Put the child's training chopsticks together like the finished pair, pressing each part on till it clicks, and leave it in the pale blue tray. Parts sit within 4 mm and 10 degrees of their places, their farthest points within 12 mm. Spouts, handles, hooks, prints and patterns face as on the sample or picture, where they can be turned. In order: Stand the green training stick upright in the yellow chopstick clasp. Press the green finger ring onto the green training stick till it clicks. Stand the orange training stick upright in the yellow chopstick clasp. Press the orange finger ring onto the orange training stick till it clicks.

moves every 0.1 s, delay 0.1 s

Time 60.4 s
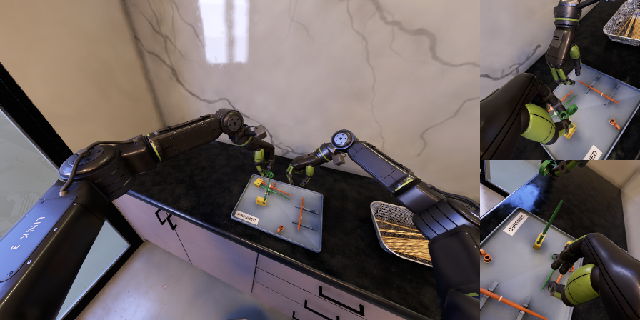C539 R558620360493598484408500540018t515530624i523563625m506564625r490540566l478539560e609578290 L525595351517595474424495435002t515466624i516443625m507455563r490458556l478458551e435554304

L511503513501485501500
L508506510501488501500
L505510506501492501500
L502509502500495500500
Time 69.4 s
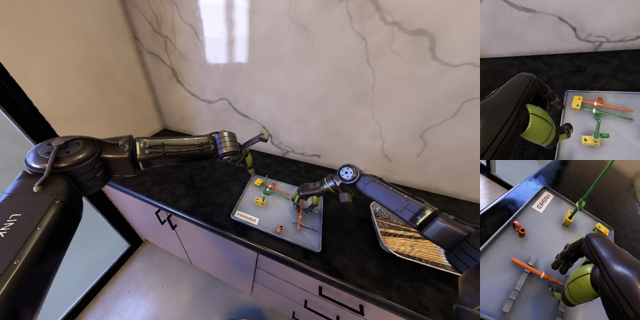C539 R565643345493599484408500540018t515530624i523563625m506564625r490540566l478539560e618585276 L513603362540592502509498400013t515473624i515434625m506456574r490460566l479461560e427547303

L497479489501483498500
L498480488501484498500e508485499
L498480489501486498500
L499481491501491499500
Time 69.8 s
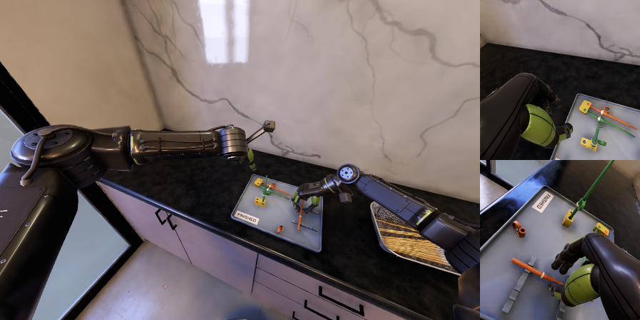C539 R565643345493599484408500540018t515530624i523563625m506564625r490540566l478539560e618585276 L512594358541590514534499406013t515473624i515434625m506456574r490460566l479461560e428541302

L499482492500495500500
L498488495500497500500
hold
hold
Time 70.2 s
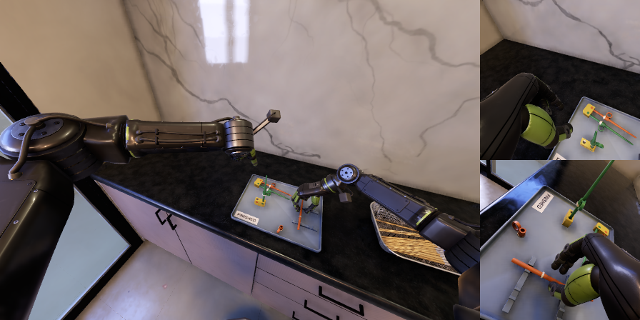C539 R565643345493599484408500540018t515530624i523563625m506564625r490540566l478539560e618585276 L512587356540590519544499410013t515473624i515434625m506456574r490460566l479461560e430537301

hold
R499505499
R499511499
R499512498
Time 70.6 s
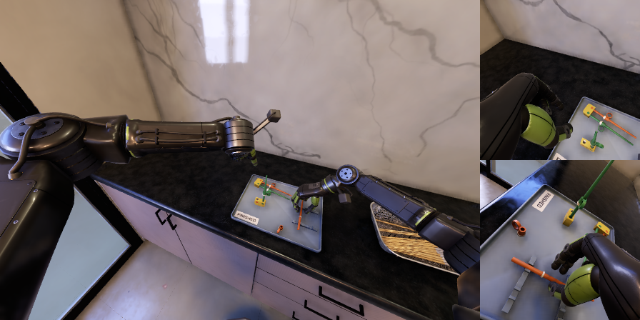C539 R565644345493599484408500540018t515530624i523563625m506564625r490540566l478539560e618585276 L512587356540590519544499410013t515473624i515434625m506456574r490460566l479461560e430537301

R499508499501501499500
R499504499
R499501498500500500500
hold
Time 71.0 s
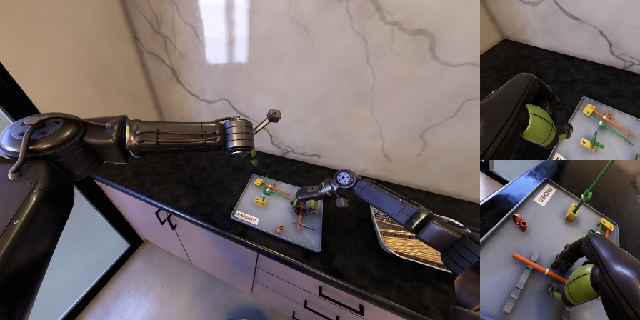C539 R565648345494599485409500541018t515530624i523563625m506564625r490540566l478539560e617587276 L512587356540590519544499410013t515473624i515434625m506456574r490460566l479461560e430537301

hold
Rt500505500i500495500m501495500
hold
Rt500505500i500495500m500495500
Rt500504500i500495500m500495500
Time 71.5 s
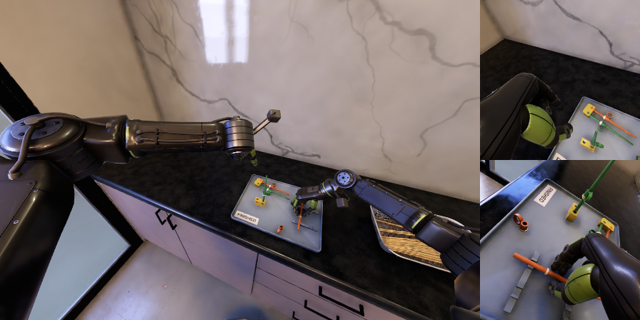C539 R565648344493599485409500540011t515533624i523559626m507560625r490540566l478539560e617587276 L512587356540590519544499410013t515473624i515434625m506456574r490460566l479461560e430537301

Rt500504500i500495500m500495500
Rt500504500i500498500m500495500
Rt500502499i500498499m500498499
R500499499t501506498i499496498m499497498r500500499l501501499
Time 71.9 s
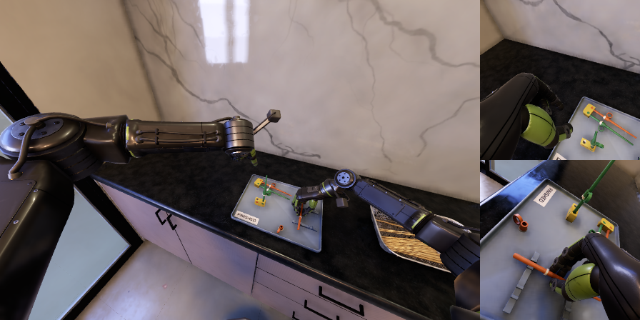C539 R565648345493599485409500540005t515536625i524556626m507556626r490540566l478539560e617587276 L512587356540590519544499410013t515473624i515434625m506456574r490460566l479461560e430537301

Rt501510496i499494498m499495497r500500497l501500497
Rt501511496i499493498m499494497
R500497499r500500497l501500497
R500492499m500494497r500500497l501500497
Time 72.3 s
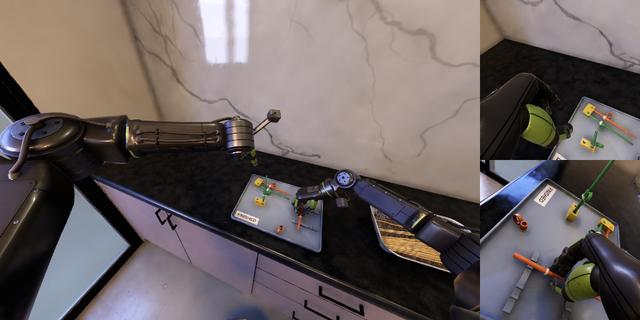C539 R565648345493599485409500540003t515538624i524556626m506556626r490540563l479539557e617587276 L512587356540590519544499410013t515473624i515434625m506456574r490460566l479461560e430537301

R499486499
R499484499r500500497l500500498
R499484499r500501497l500500498
R499490499
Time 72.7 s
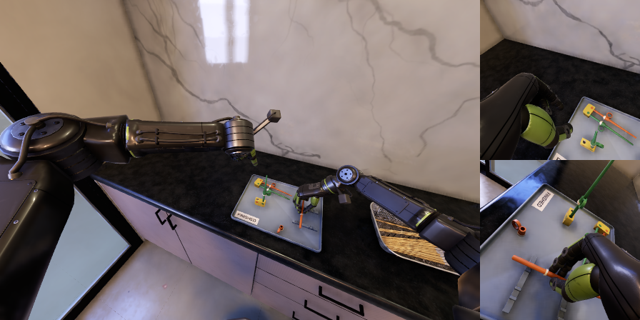C539 R565643345493599485409500541003t515537624i524555626m506555625r490540560l479539554e618585276 L512587356540590519544499410013t515473624i515434625m506456574r490460566l479461560e430537301

R499496499r500501498l500501498
hold
hold
R492492496501500499500r500501498l500501499
R484485493503501498500e504492499
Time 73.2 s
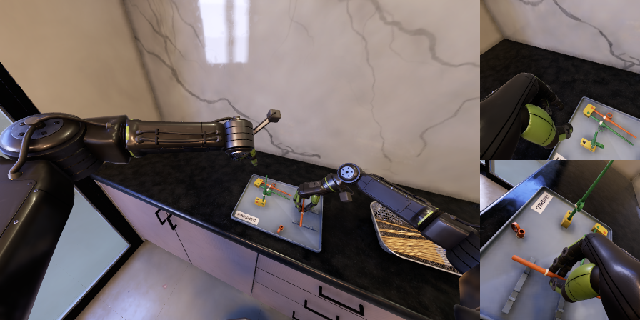C539 R564641345494599485409500541003t515537624i524555626m506555625r490541557l479540552e618584276 L512587356540590519544499410013t515473624i515434625m506456574r490460566l479461560e430537301

R477480490508503496500
R472476488512505495500r499502499l500501499
R471476487513505494500
R471477488515505493500
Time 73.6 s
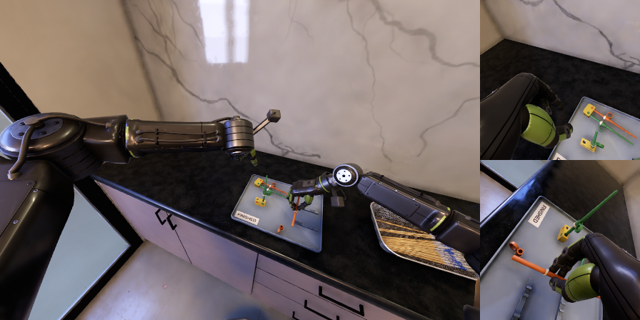C539 R555632341500600498411501545003t515537624i524555626m506555625r490543556l478541551e622580273 L512587356540590519544499410013t515473624i515434625m506456574r490460566l479461560e430537301

R471478489515506492500
R470479490514506492500
R470480491514506491500
R471482493515506490500
